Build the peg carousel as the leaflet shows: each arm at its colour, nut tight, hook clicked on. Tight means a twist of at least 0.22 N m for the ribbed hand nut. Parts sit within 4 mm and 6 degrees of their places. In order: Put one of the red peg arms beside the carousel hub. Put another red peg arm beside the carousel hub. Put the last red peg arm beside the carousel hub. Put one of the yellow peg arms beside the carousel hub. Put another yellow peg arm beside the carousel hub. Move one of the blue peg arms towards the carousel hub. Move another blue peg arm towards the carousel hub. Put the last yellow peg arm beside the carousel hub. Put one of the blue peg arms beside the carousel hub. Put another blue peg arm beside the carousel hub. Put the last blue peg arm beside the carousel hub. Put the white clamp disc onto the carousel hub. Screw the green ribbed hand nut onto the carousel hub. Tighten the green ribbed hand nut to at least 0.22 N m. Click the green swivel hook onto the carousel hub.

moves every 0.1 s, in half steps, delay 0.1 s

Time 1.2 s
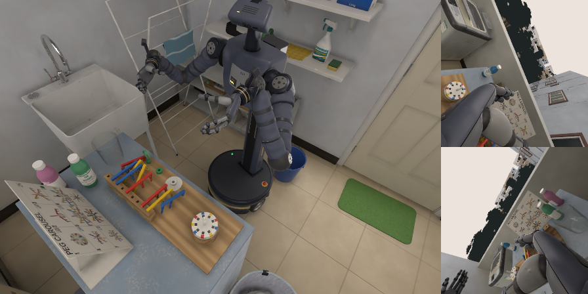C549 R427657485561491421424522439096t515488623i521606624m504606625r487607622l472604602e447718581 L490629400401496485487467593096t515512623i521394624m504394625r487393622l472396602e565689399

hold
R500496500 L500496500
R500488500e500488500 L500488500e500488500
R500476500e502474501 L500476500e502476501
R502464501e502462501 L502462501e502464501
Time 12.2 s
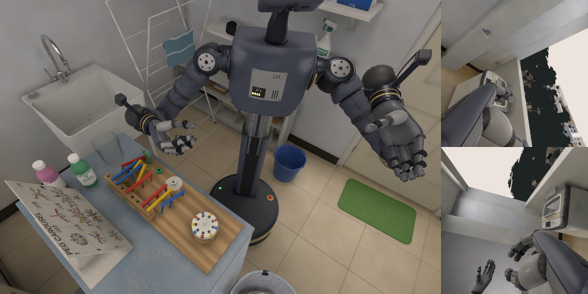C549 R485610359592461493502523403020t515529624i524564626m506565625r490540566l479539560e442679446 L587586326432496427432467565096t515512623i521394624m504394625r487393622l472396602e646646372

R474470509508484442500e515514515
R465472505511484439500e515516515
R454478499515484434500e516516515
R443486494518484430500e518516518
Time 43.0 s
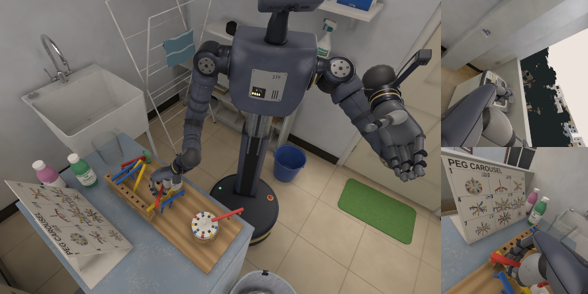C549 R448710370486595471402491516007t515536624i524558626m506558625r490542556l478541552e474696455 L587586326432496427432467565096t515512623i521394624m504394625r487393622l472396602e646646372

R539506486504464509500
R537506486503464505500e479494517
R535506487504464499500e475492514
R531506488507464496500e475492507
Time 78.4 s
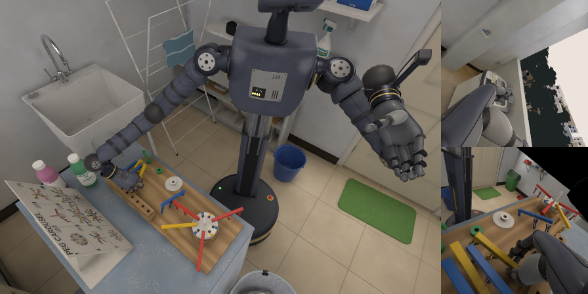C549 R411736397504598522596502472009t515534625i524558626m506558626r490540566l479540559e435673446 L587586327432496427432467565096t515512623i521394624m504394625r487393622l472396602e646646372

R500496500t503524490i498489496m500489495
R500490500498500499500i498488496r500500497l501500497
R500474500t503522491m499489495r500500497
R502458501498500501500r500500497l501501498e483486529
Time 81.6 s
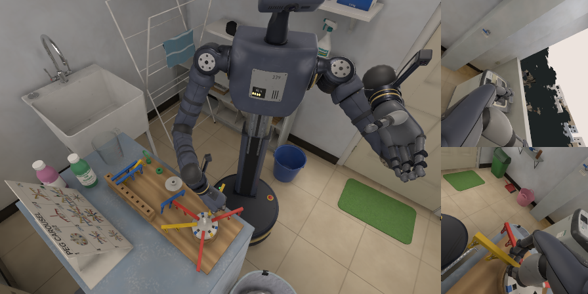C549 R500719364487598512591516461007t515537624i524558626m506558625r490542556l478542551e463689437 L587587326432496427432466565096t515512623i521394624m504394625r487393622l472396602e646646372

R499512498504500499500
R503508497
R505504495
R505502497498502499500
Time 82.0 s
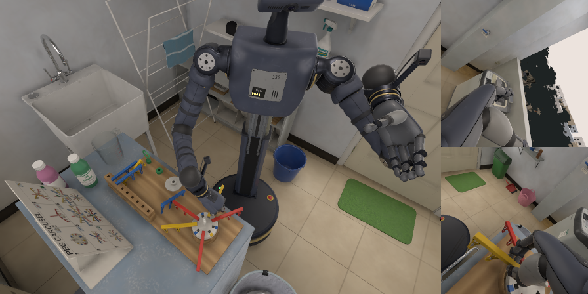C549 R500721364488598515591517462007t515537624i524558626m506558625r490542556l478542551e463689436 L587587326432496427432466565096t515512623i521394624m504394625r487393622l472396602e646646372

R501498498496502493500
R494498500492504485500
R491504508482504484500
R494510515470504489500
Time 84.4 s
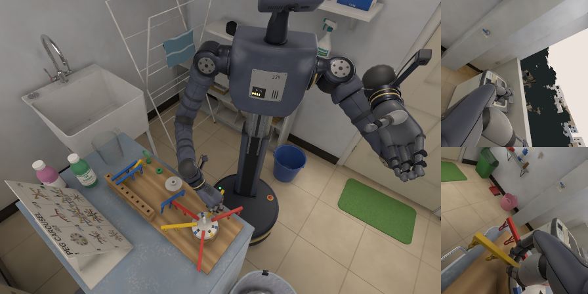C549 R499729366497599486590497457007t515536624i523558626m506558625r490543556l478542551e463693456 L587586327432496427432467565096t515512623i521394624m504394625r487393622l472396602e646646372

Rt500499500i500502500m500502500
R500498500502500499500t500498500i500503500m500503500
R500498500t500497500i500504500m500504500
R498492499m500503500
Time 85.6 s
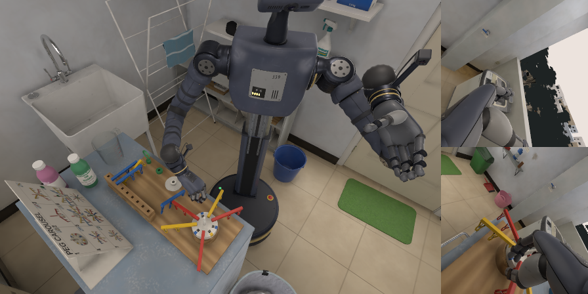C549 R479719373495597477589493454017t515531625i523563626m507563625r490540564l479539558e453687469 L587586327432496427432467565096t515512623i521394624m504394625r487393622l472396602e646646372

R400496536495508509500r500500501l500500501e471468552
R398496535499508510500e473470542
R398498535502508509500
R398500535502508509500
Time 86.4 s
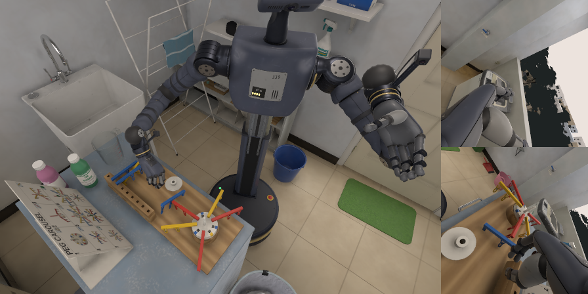C549 R435718388482595476583502444017t515531625i523563626m507563625r490540566l479539559e441674486 L587586327432496427432467565096t515512623i521394624m504394625r487393622l472396602e646646372

R398504535505508497500
R399504533504506495500
R403506533504504493500
R413508529502504492500
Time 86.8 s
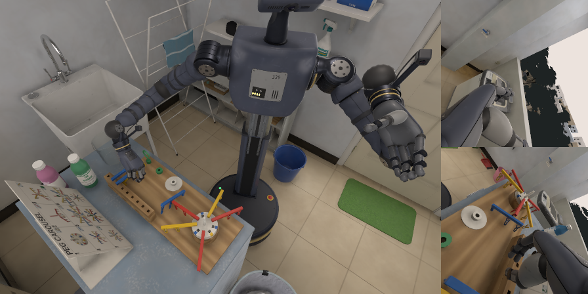C549 R413718396483597480580502440017t515531625i523563626m507563625r490540566l479539559e437670486 L587586327432496427432467565096t515512623i521394624m504394625r487393622l472396602e646646372

R440510520502504494500
R468510512501502496500
R488506505
hold
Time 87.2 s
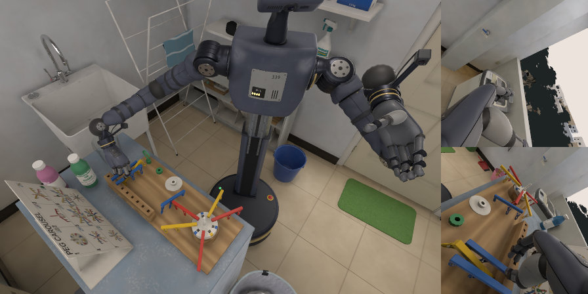C549 R399720401487597482579498438017t515531625i523563626m507563625r490540566l479539559e433667482 L587586326432496427432467565096t515512623i521394624m504394625r487393622l472396602e646646372

hold
hold
R500514500
R500526500499500502500
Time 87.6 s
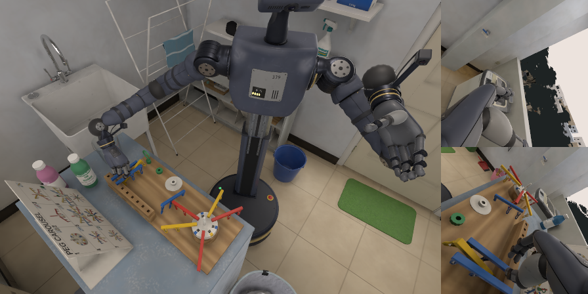C549 R399721401487598482579499438017t515531625i523563626m507563625r490540566l479539559e433667482 L587586327432496427432467565096t515512623i521394624m504394625r487393622l472396602e646646372

R502530499
R502526499
R500522500
R500516500
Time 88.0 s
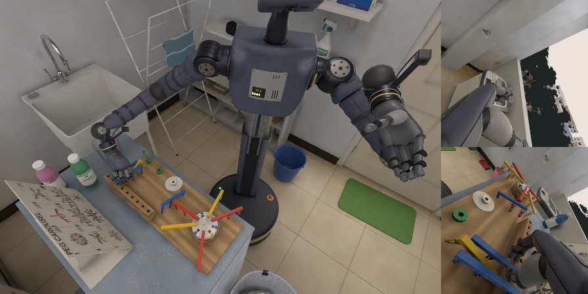C549 R399726401487597482579499438017t515531625i523563626m507563625r490540566l479539559e434669480 L587586327432496427432467565096t515512623i521394624m504394625r487393622l472396602e646646372

R500510500
hold
hold
hold
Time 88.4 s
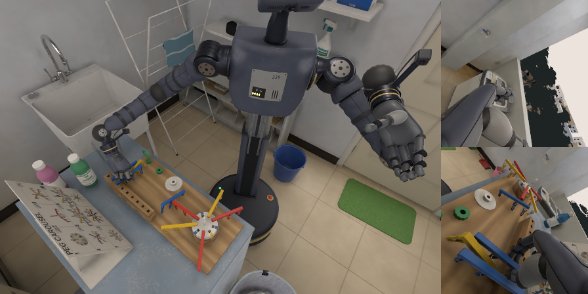C549 R399729401486597482579499438017t515531625i523563626m507563625r490540566l479539559e435670480 L587586327432496427432467565096t515512623i521394624m504394625r487393622l472396602e646646372

Rt500506500i500493500m500495500
hold
R499500502502500499500t500506500i500493500m500494500
Rt500501499i500498499m500494499
Rt501510497i499494498m499496498r500500499
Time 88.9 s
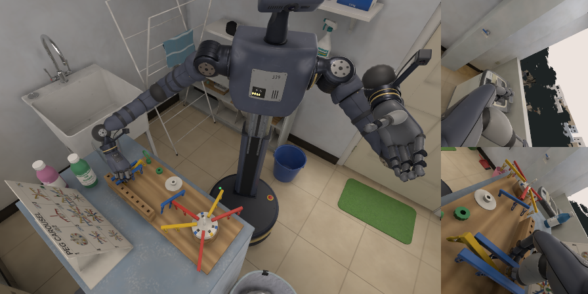C549 R399729401487598482579499438009t515534626i524558627m507558626r490540566l479539559e435670480 L587586327432496427432467565096t515512623i521394624m504394625r487393622l472396602e646646372

R500498500502500499500t502520493i498490496m499493496r500500497l500500497
R498494499503500497500t503527489i498488495m499491494l501500497
R498486499503500497500t504525490m500490495r500500497
R500474500502500499500i497487495r500500497l501501498
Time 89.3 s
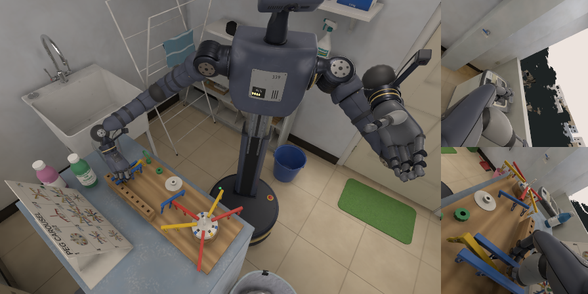C549 R399727401489598484579499438007t515536624i525557626m506558625r490540563l479539557e433669479 L587586327432496427432467565096t515512623i521394624m504394625r487393622l472396602e646646372

R502458501l500500498
R502436501r500500497l500500498
R505422495m498489495l500500498
R532440474503500505500r500501497l500501498
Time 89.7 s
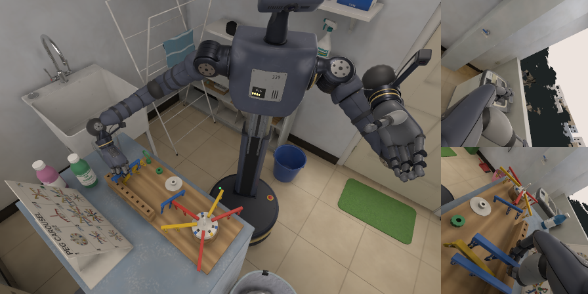C549 R399717401489598485579500438007t515536624i524557626m507558625r490540560l479540554e432666481 L587586326432496427432467565096t515512623i521394624m504394625r487393622l472396602e646646372

R560470451507498510500
R576494437508498509500r500501498l500501498
R580506431510498503500
R580516431516498496500r500501498
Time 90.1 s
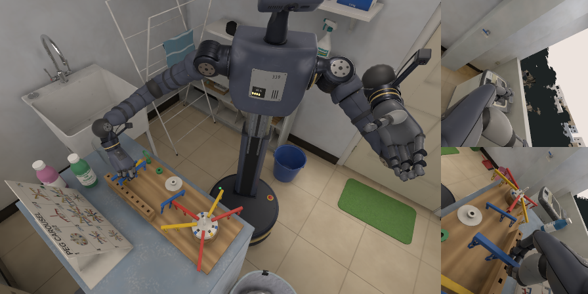C549 R414712389483598491579508440007t515536624i524557626m506558625r490541557l478541552e430666477 L587586327432496427432466565096t515512623i521394624m504394625r487393622l472396602e646646372

R576518432521498493500
R570524437526500491500
R562526443527502493500
R543522460520502495500
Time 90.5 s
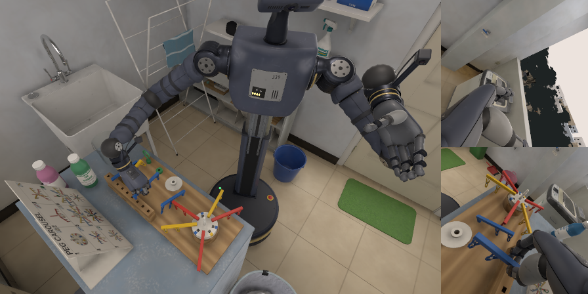C549 R428716377488599507580514442007t515536624i524557626m506558625r490542556l478541551e429668464 L587586327432496427432467565096t515512623i521394624m504394625r487393622l472396602e646646372

R524518480511500497500
R510510495
hold
hold
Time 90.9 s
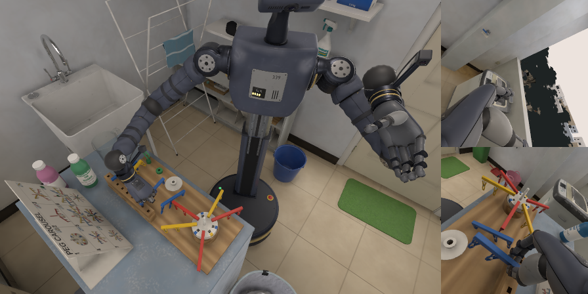C549 R432719373490598515580517443007t515536624i524557626m506558625r490542556l478541551e431670454 L587586327432496427432467565096t515512623i521394624m504394625r487393622l472396602e646646372

hold
R500508500501502498500
R500516500501504496500
R502516501
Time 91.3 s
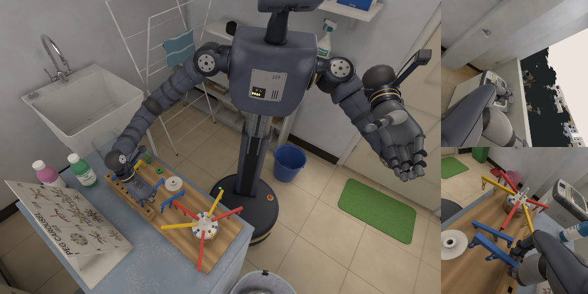C549 R432721373491598515580516442007t515536624i524557626m506558625r490542556l478541551e431670454 L587586326432496427432466565096t515512623i521394624m504394625r487393622l472396602e646646372

R502508501
R503504497
R504502495498500499500
R501500496495502495500
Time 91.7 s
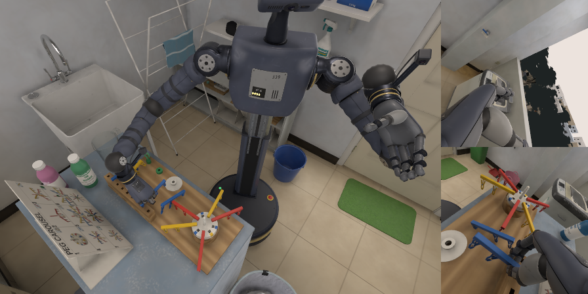C549 R433722373492599515579515441007t515536625i524557626m506558625r490542556l478541551e432671453 L587586327432496427432467565096t515512623i521394624m504394625r487393622l472396602e646646372

R496500501489502488500
R494504507478504490500
R496506513469504493500
R501510517466502503500
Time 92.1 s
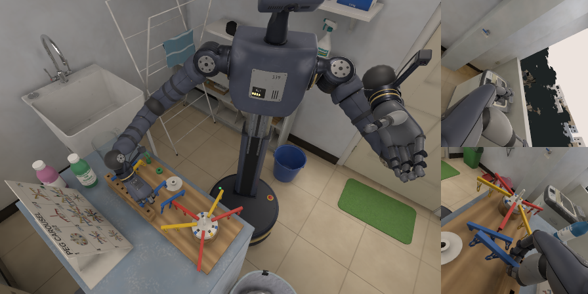C549 R432723373498600503579504438007t515536625i524558626m506557625r490542556l478541551e433672457 L587586326432496427432467565096t515512623i521394624m504394625r487393622l472396602e646646372

R504514514469500512500
R502512509483500510500
R499510504t502523490m500490495r499501499l500501500
hold
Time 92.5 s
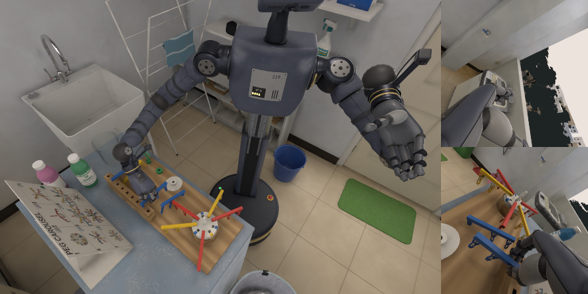C549 R432725375493599486578497438007t515536624i524557626m506558625r490542556l478541551e436675469 L587586327432496427432467565096t515512623i521394624m504394625r487393622l472396602e646646372

R500504500500500500500
hold
hold
hold
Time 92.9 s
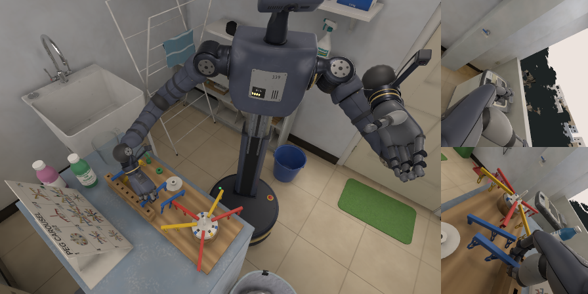C549 R432726375493599486578496438006t514536624i524557626m507558625r490543556l478542551e437675469 L587586326432496427432467565096t515512623i521394624m504394625r487393622l472396602e646646372

hold
R500506500
R500512500
R500516500
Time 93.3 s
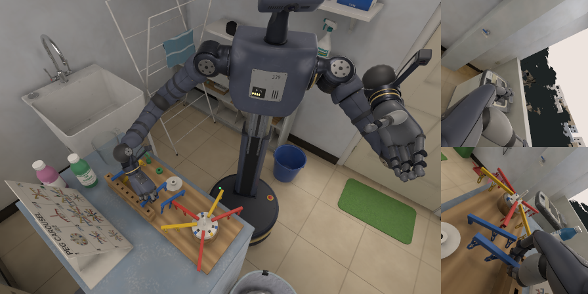C549 R432727375493599486578497438006t514536624i524557626m507558625r490543556l478542551e437675469 L587586326432496427432467565096t515512623i521394624m504394625r487393622l472396602e646646372

R500514500499500498500
R500508500
hold
hold
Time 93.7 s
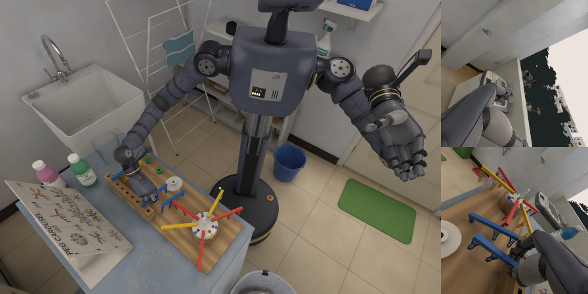C549 R432729375494599485578495438006t514536624i524557626m507558625r490543556l478542551e438676469 L587586327432496427432467565096t515512623i521394624m504394625r487393622l472396602e646646372

hold
R500502500
Rt502517494i498489496m499492496
Rt501506498i499496499m500497499
Rt500499500i500501500m500501500
R498500499502500499500t500498500i500502500m500502500
Rt500497500i500503500m500503500
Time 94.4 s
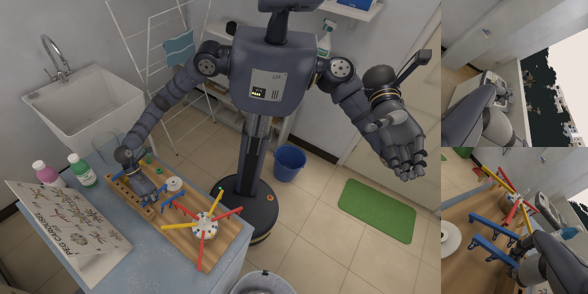C549 R432729375494599485578495438009t514535624i524558626m507558625r490543556l478542551e438676469 L587586327432496427432467565096t515512623i521394624m504394625r487393622l472396602e646646372

R498498499t500496500i500504500m500504500
R500492500t500496500i500506499m500505500r500498504l501498503
R500476500i500504499m500503500r500499504l500499503
R496462505499500502500t501499500r500498507l500499504
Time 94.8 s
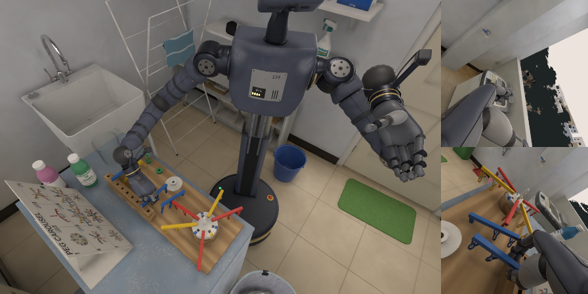C549 R432729375495599486578495438018t514530624i524563626m507563625r490542557l478542552e437676468 L587586326432496427432467565096t515512623i521394624m504394625r487393622l472396602e646646372

R474460524493500510500
R450468544486502519500r500500504l501498504
R436478557487502523500r500500502e502482567
R430486561489502524500r500500502l501499503
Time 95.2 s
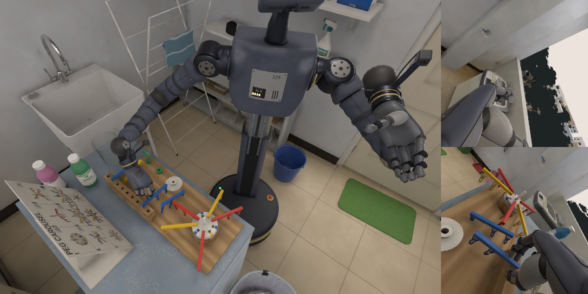C549 R426721379487597481578498438020t515529624i524565625m507564625r490540563l478540556e435672476 L587587326432496427432466565096t515512623i521394624m504394625r487393622l472396602e646646372

R427492560496502520500i500499500r500500502
R425494560502502513500
R423498557
R425502558500500500500
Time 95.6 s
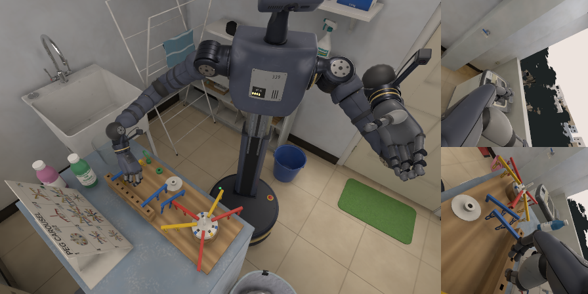C549 R410718392473594478577507436020t515529624i524564625m507564625r490540566l479539559e435668487 L587586327432496427432467565096t515512623i521394624m504394625r487393622l472396602e646646372

R430506557492498498500
R437508553488496497500
R458512536490496499500
R478514519494498500500
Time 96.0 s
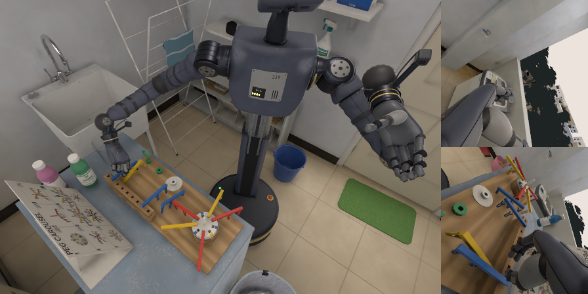C549 R395719404475593473578503437020t515529624i524564625m507564625r490541566l479539559e436666490 L587586327432496427432467565096t515512623i521394624m504394625r487393622l472396602e646646372

R492522506
R498528499
R501528498
R500526500
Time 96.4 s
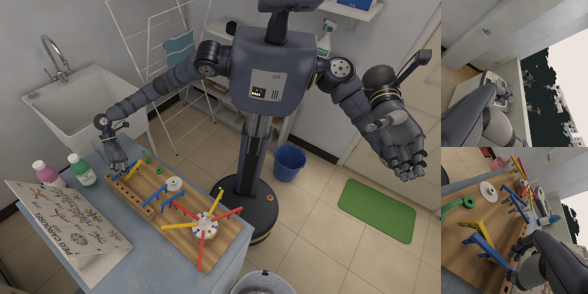C549 R392724406475592470579501438020t515529624i524564625m507564625r490541566l479539559e437668489 L587586326432496427432466565096t515512623i521394624m504394625r487393622l472396602e646646372

R499522502
R502516501
R502508501
R500502500
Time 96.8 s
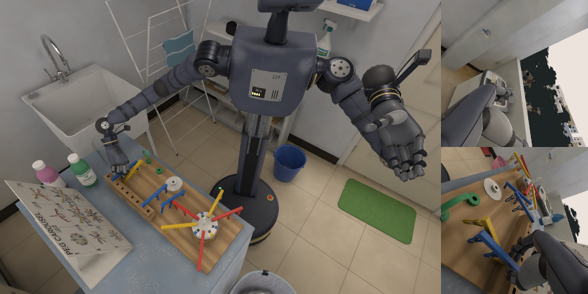C549 R392729407475592470579501438020t515529624i524564625m507564625r490541566l479539559e438670487 L587586327432496427432467565096t515512623i521394624m504394625r487393622l472396602e646646372

R500500500
hold
R500500500t500504500i500497500m500496500
Rt500505500i500496500m500495500
R501498498502498501500i500496500m500495500
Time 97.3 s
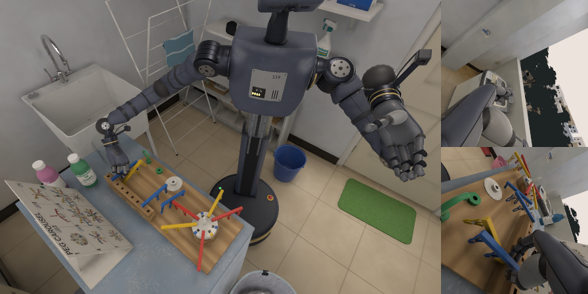C549 R392729407475592470579501438016t515531624i524562625m507562625r490541566l479539559e438670487 L587586327432496427432467565096t515512623i521394624m504394625r487393622l472396602e646646372

Rt500504500i500495500m500495500
Rt500504500i500495500m500495500
Rt500499500i500495500m499500500
R500498500502500499500t501509497i499497499m499497498r500500499
